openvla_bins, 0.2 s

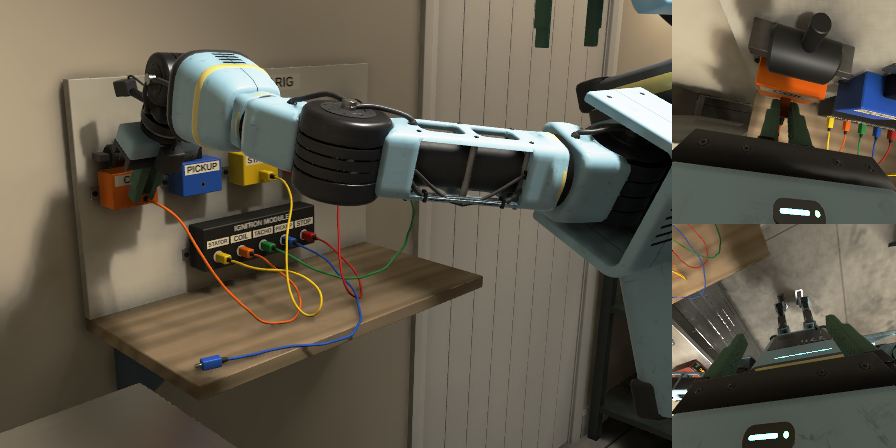R 365 -291 1173, 0 96 26, 81 -15 56, 110. L -288 -49 1109, -39 68 62, 72 -19 67, 12. Camera 1383, 0 -96 -26

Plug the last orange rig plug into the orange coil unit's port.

128 128 128 128 128 128 255 128 128 129 127 128 127 52
